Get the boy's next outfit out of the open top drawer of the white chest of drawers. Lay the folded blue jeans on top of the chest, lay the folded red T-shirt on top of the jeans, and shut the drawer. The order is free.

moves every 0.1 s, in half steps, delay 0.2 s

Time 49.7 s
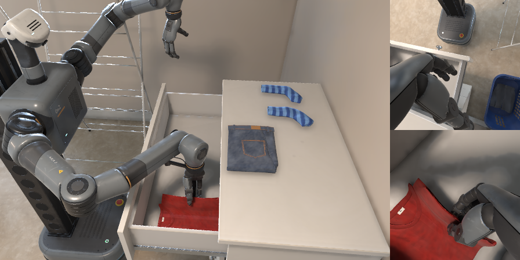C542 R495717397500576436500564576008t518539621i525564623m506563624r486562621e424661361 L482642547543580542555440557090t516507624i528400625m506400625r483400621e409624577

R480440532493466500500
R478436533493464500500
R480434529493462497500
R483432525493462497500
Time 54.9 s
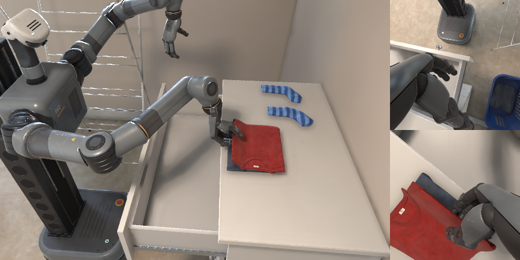C542 R535671428586550493450587504024t517530622i526571624m506569624r485569621e437643383 L482642547543580542555440557090t516507624i528400625m506400625r483400621e409624577

R484500501t500496501i500500501m500508501r500502500
R466500502t500496500i500502500m500509501r500502500
R450500503t500496500i500503500m500511501r500503500
R440496507t500499500i500501500m500505501r500501500
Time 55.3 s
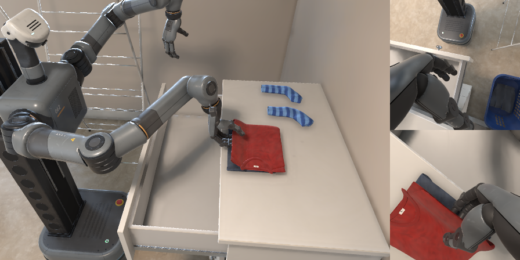C542 R534670428586550493450587504035t517520623i526573624m506571624r485574621e436643382 L482642547543580542555440557090t516507624i528400625m506400625r483400621e409624577

R434498518m500498500
R426502533t500503500i500498500r500497500
R412506548500500500500t500503500i500497500m500494499
R403508559t500505500i500495500m500495500r500495500e494494490
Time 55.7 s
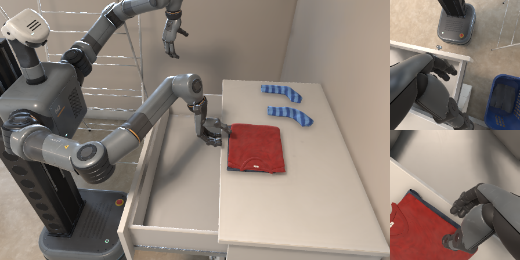C542 R522670430587550493451587504043t517518624i526575625m506580625r485576621e433644374 L482642547543580542555440557090t516507624i528400625m506400625r483400621e409624577

R397510565m500495500r500496500e499496498
R392510566500500500500t500504500i500495500m500495500r500495500
R391510567499500498500t500504500i500495500m500495500r500495500
R393510567t500504500i500495500m500495500r500494500
